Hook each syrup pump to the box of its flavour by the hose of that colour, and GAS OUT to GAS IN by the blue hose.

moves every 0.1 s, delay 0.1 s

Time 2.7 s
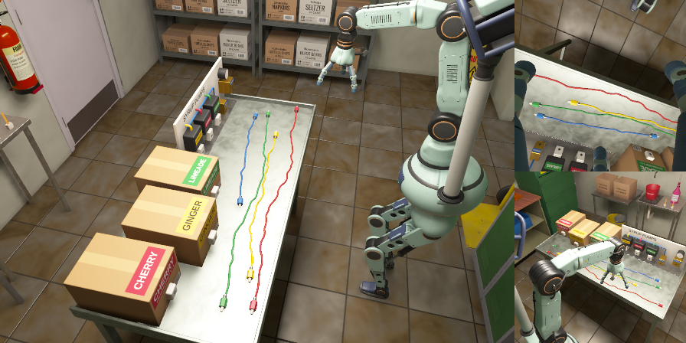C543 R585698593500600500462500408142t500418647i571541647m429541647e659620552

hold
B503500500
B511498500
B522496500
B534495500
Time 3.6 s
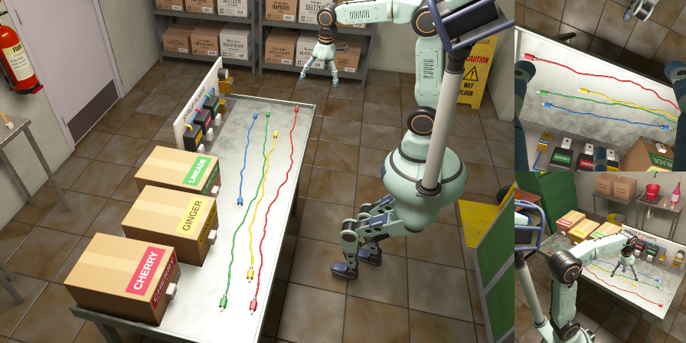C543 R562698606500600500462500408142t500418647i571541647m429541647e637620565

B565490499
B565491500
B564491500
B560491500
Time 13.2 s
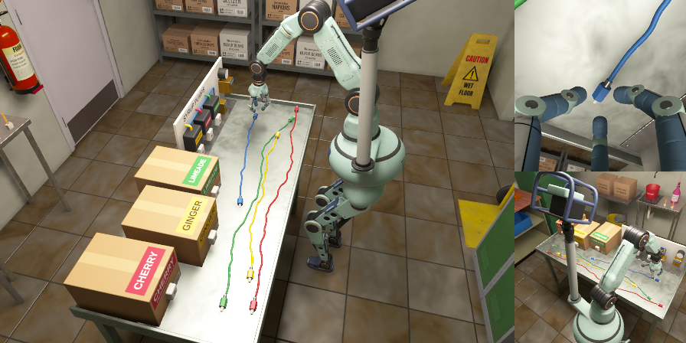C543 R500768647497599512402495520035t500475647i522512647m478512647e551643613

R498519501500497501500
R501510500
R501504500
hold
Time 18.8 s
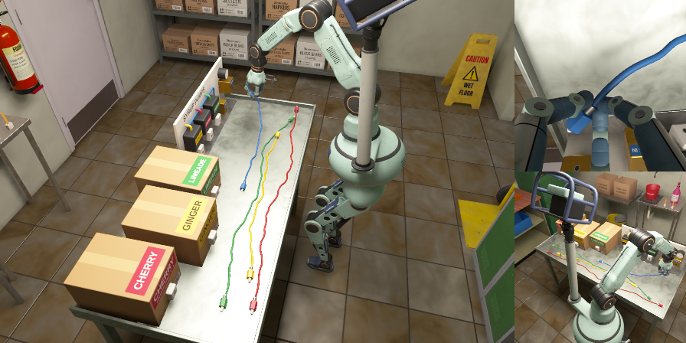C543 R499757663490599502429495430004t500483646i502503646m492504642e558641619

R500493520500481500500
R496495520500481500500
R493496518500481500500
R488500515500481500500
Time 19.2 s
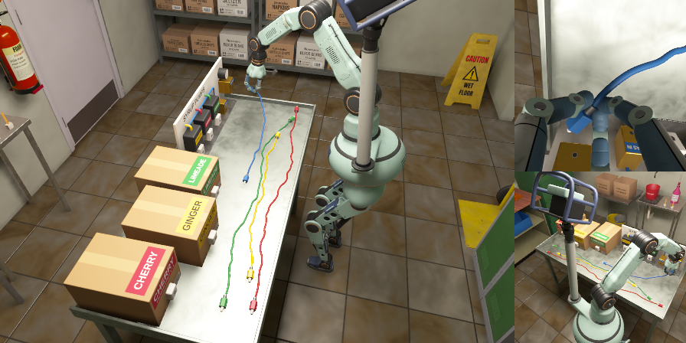C543 R497755671490600499452494412004t500483646i502503646m492504642e557644624

R484503511500481500500
R483505507500481500500
R485504505500482500500
R489503503500485500500
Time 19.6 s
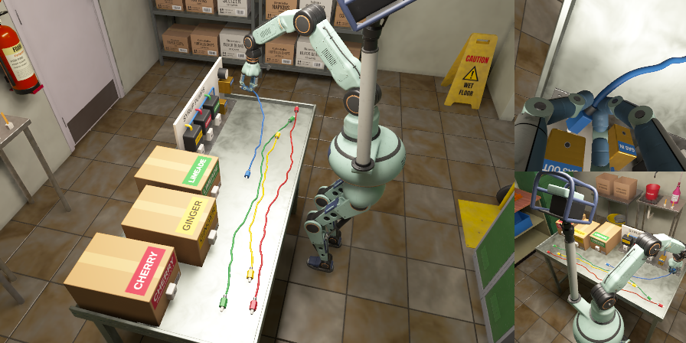C543 R490756675491600496479494403004t500483646i502503646m492504642e552650628

R492502502500489500500
R496501501500494500500
hold
hold
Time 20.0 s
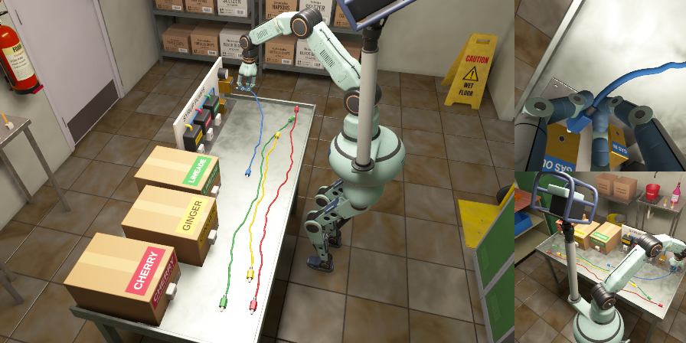C543 R488757675492600495489494401004t500483646i502503646m492504642e551653629

hold
R500500500
hold
R498500500
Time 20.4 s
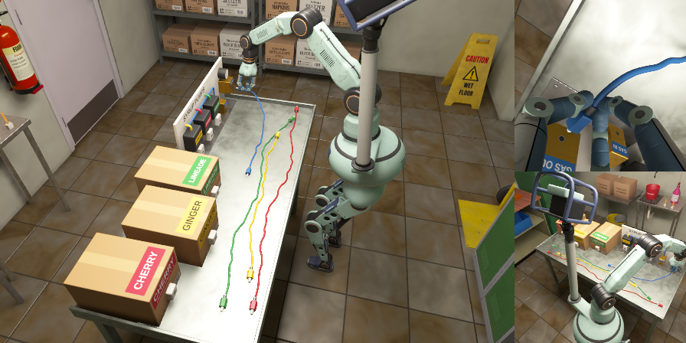C543 R488757675492600495489494401004t500483646i502503646m492504642e551653629

R494500501499499499500
R491500502
R490500503
R491500502
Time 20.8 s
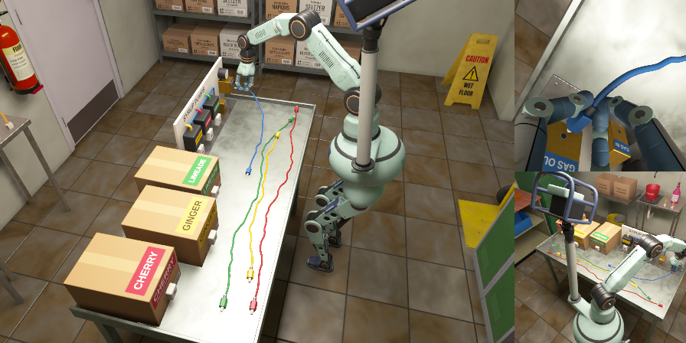C543 R485757676493600494490493401004t500483646i502503646m492504642e549656630

R492500502
R492500502
R492500502
R492500502
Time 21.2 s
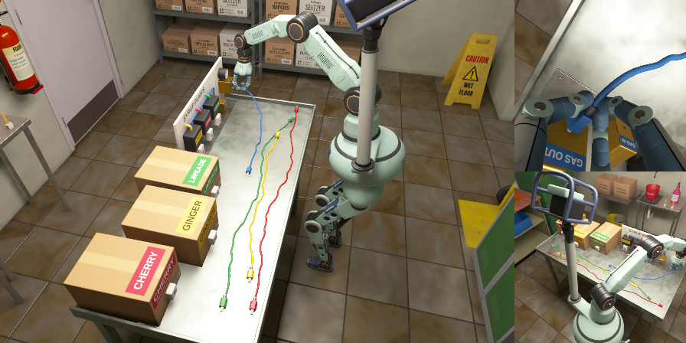C543 R482757677493600493490493401004t500483646i502504646m492505642e547658631

R490499502t500523487i472482474m521488484
R490500502t500526484i470480469m524486480
R489500503t500529482i467478465m526484477
R489500503
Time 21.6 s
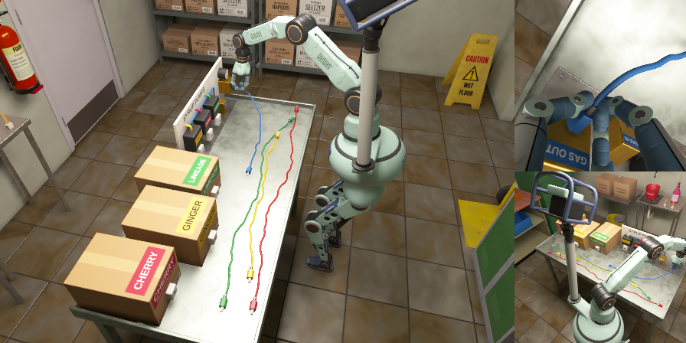C543 R480757677494600493489492401003t500484646i502504646m493505642e545661631

R488500503
R490500502
hold
hold
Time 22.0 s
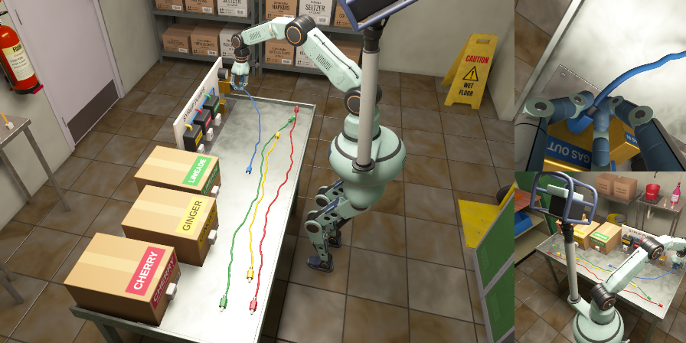C543 R479757678494600493489492401003t500484646i502504646m493505642e545662631

hold
R496499501
R500499500
R501500499
R502499499
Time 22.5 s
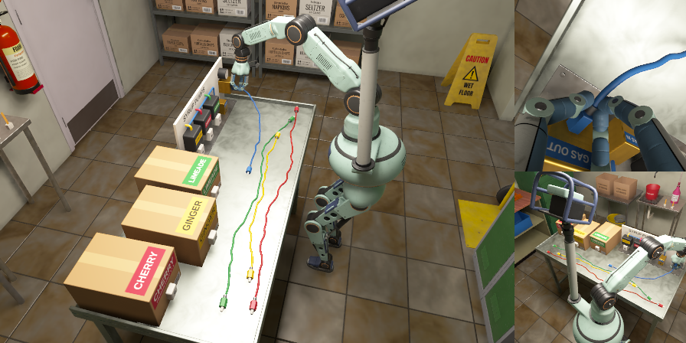C543 R480757677493600494490493401003t500484646i502503646m493504642e546660631

hold
hold
R500500500t500528483i468479466m526485478
R499500500t500520488i478485478m518490487
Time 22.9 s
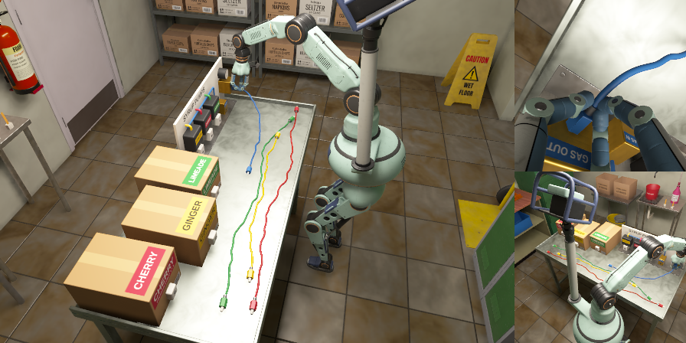C543 R480757677493600494490493401003t500484646i502503646m493504642e546660631

Rt500503497i501499494m499500499
Rt500491501i519509500m486508504
Rt500489501i523510501m484508504
R500499500t500489501i524510502m485507504
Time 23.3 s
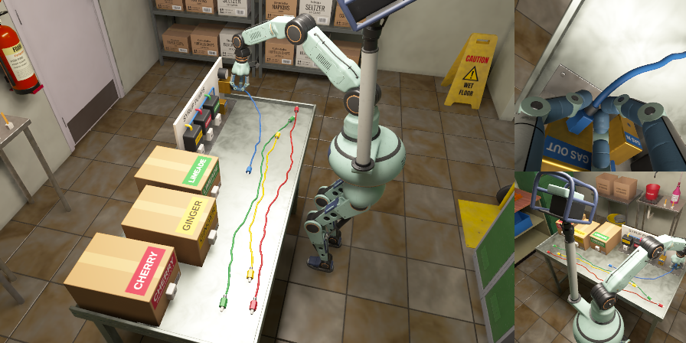C543 R480757677493600494490493401023t500476646i515510645m485510644e546660631

Rt500495501i511505501m488505503
Rt500500501i502501501m492503502
Rt500501500
Ri498499500m495502501
R500499500t500502500m499500500
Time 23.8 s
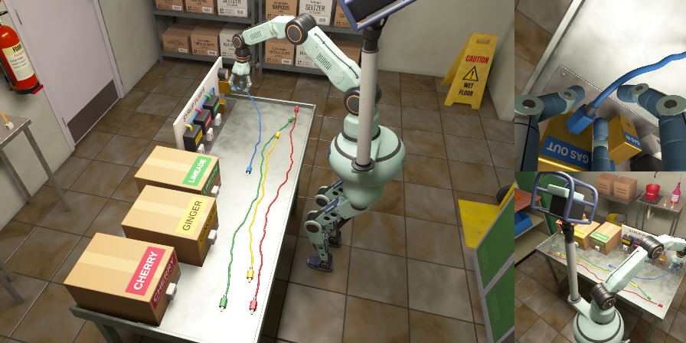C543 R480757677493600494490493401041t500473647i524514647m475515647e546660631

R502494499t500505499i495497498m506496498
R506487498500499500500t500510497i489494496m513492495
R512479495500496500500t500513495i484491493m518489492
R516474489500492500500t500497501i502501501m498501501
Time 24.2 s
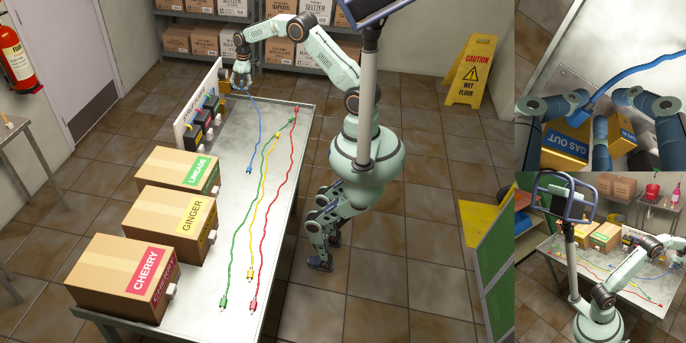C543 R482752676493600494492493401017t500483644i514508643m486508643e548655629

R516477475500489500500
R514484460499486499500i509505504
R510492452499485499500
R507500450499485500500
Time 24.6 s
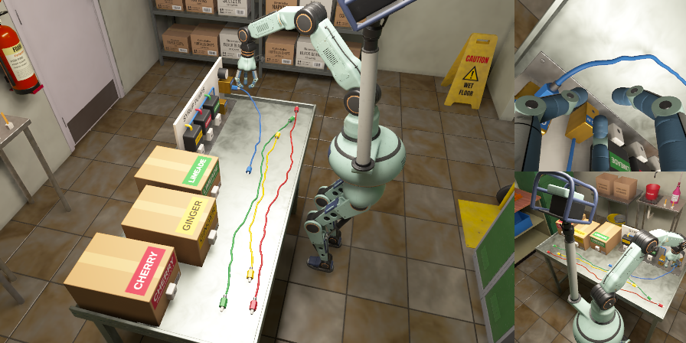C543 R488744661494600492512493401033t500475646i521512646m479512646e554644620

R506504448499485500500
R505505449500485500500
R503507449500485500500
R503508448499485500500
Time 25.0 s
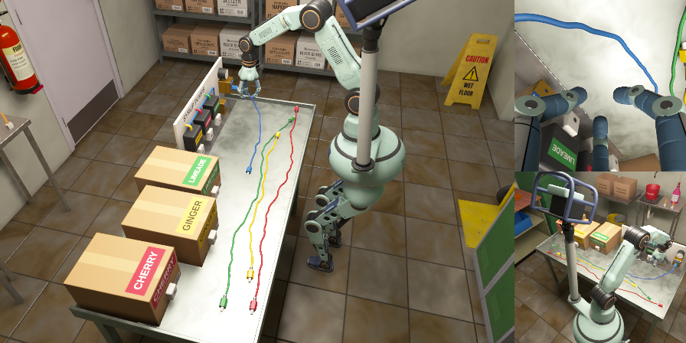C543 R491747639496600491534493406034t500475647i522512646m479512646e557637610

R503509449499485500500
R503509449499485500500
R502509450499485500500
R502509449499485500500
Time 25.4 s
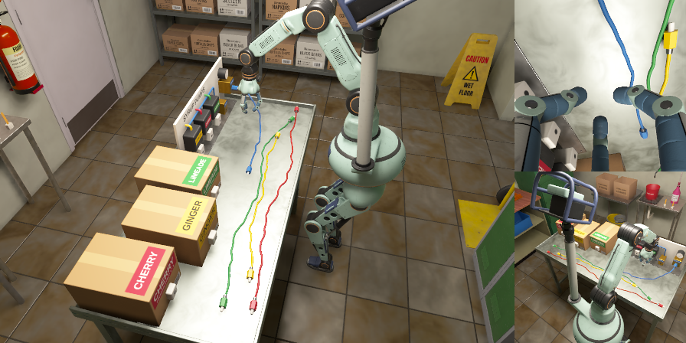C543 R492751616498599490555492417034t500475647i522512646m479512646e558635601

R502510450499485500500
R502511450499485500500
R502511449499485500500
R502512450499485500500
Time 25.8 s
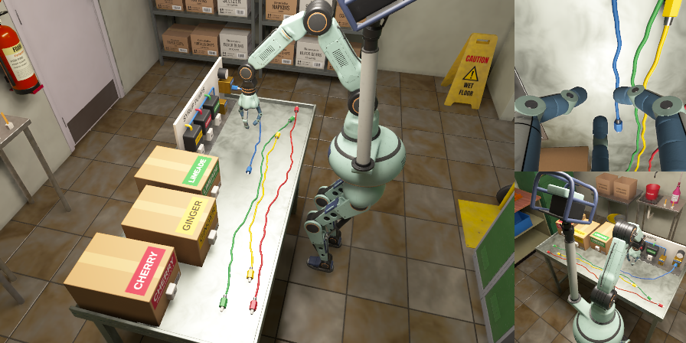C543 R493755594501599489572492431034t500475647i522512646m479512646e556634594

R502513450499485500500
R503514450499486500500
R503516451499486500500
R502519453499485500500
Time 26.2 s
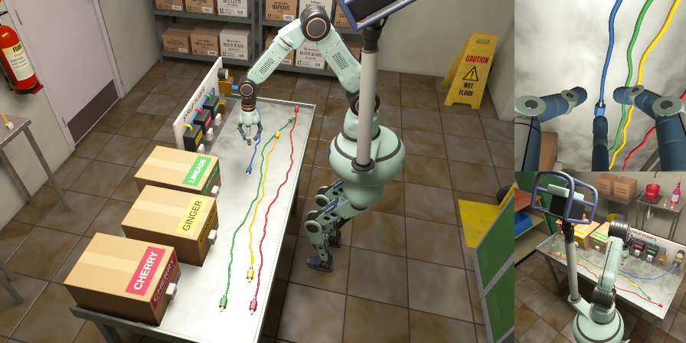C543 R494762572503599489586492449034t500475647i522512646m479512646e552637585

R501524464499485500500
R501527476499485501500
R501525488499488501500
R500519497499492500500
